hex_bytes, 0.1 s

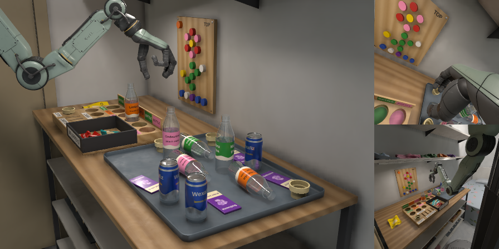R -110 267 1413, 4 100 0, 97 -4 23, 46, tips 20 24 149, 31 88 150, 9 89 149, -13 49 80. Base. Camera 523, 0 31 95, 100 0 0

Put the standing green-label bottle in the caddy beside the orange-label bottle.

6ED8788017DD8088749AB800800800800800800800800800800800800800800800
